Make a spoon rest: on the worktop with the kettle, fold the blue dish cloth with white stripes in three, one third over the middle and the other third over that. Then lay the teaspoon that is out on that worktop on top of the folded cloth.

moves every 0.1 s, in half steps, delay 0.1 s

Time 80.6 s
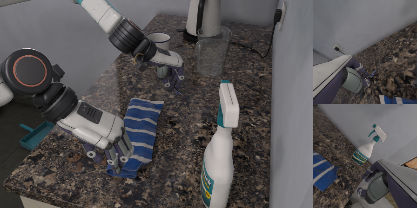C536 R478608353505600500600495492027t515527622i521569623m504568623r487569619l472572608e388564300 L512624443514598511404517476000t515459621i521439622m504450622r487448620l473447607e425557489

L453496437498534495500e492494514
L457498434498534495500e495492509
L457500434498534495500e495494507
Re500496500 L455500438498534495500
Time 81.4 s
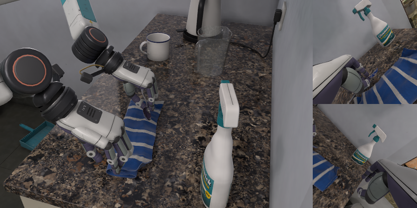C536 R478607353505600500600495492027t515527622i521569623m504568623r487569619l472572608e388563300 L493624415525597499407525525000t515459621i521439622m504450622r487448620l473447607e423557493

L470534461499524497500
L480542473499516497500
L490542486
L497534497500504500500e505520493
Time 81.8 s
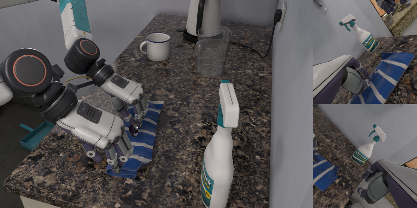C536 R478607353505600500600495492027t515527622i521569623m504568623r487569619l472572608e388563300 L487631406527596493413527542000t515459621i521439622m504450622r487448620l473447607e424562492

L498526499500502500500e501508496
L497516501
L499510502
L499508502
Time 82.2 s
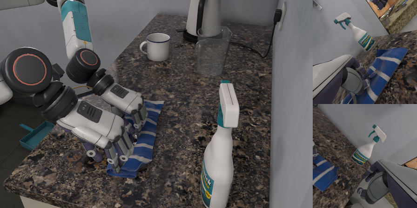C536 R478607353506600500600494492027t515527622i521569623m504568623r487569619l472572608e388562300 L486637405527596492414527544000t515459621i521439622m504450622r487448620l473447607e425565491

hold
hold
hold
L498496499
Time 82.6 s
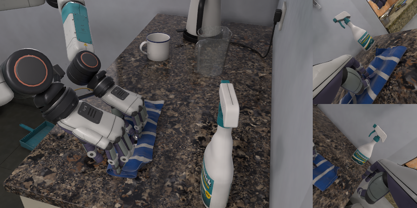C536 R478608353505600500600495492027t515527622i521569623m504568623r487569619l472572608e388562300 L486638405527596492414527544000t515459621i521439622m504450622r487448620l473447607e425566491

L500498500
R502500501 L501500503
L501500503t500501500i500500501m500499500r500499500l499498500
L500498500t500505501i500498501m500493501r500493500l500494501
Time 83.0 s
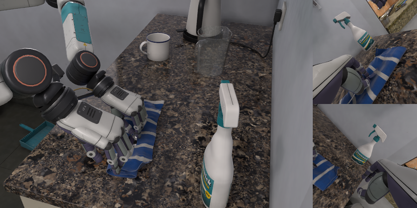C536 R478608353505600500600495492027t515527622i521569623m504568623r487569619l472572608e388562300 L486638405527596492414527543000t515459621i521439622m504450622r487448620l473447607e425566491

L501498498t500510501i500496501m500488501r500490500l500492501
L503496497t500511501i500496500m500488500r500488500l501491501
L503494499i500497500m500490499
L501490498m500495500r500495500l501497500
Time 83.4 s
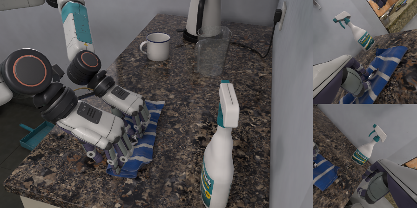C536 R478607353505600500600495492027t515527622i521569623m504568623r487569619l472572608e388562300 L487637405527596492414527543015t515467622i521435623m504439623r487438620l473438608e425565491

L498480499l500498500
L498466499l500497500
L495450507l499496500
L491432518e484456524
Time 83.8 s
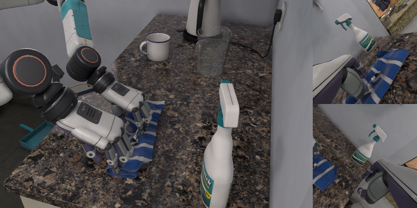C536 R478608353505600500600495492027t515527622i521569623m504568623r487569619l472572608e388562300 L487633405527596492414527543022t515471622i521434623m504434623r487434620l473434608e425563491

Re498496499 L484424537e472450541
L472424558e457454563
R499498502 L468434567
R503498499 L473444560
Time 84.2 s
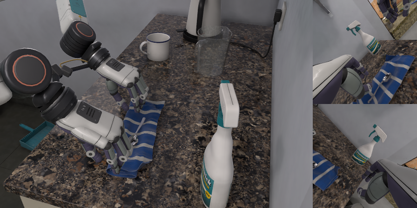C536 R477608353505600500600495492027t515527622i521569623m504568623r487569619l472572608e388562300 L483618413527596492414528543022t515471622i521434623m504434623r487433620l472431608e419554500

L478456547
L482470536
L489482524
L494492510
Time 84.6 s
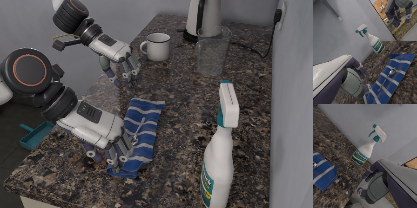C536 R478607353505600500600495492027t515527622i521569623m504568623r487569619l472572608e388562300 L478608424527596492414528543022t515471622i521434623m504434623r487433620l472431608e410551511

R498498499
R498498499 L499500502
hold
hold
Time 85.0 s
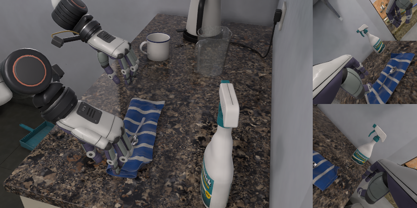C536 R478607352505600500600495492027t515527622i521569623m504568623r487569619l472572608e388562300 L478607425527596492414527544022t515471622i521434623m504434623r487433620l472431608e409550513

hold
hold
L498498499
R497498501
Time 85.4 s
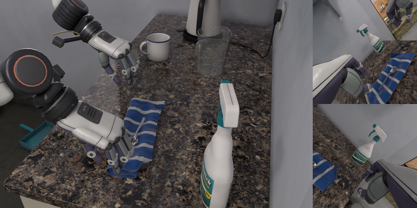C536 R478608352505600500600495492027t515527622i521569623m504568623r487569619l472572608e388562300 L478608425526596492414527544022t515471622i521434623m504434623r487433620l472431608e409551513

L500498500
hold
hold
hold
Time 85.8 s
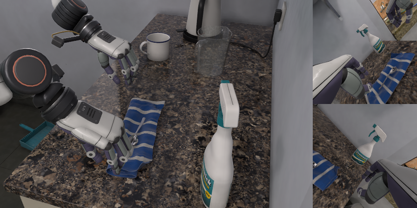C536 R478607353505600500600495492027t515527622i521569623m504568623r487569619l472572608e388562300 L478608425527596492414527543022t515471622i521434623m504434623r487433620l472431608e409550513

hold
L499500502
L498500499
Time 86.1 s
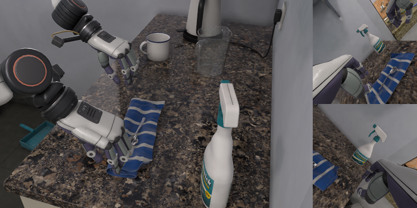C536 R478607353505600500600495492027t515527622i521569623m504568623r487569619l472572608e388562300 L478607425527596492414527543022t515471622i521434623m504434623r487433620l472431608e409550513

hold
hold
L500498500
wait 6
R499498502
R501500498 L501500498
hold
hold
hold
hold
hold
R499498502
done
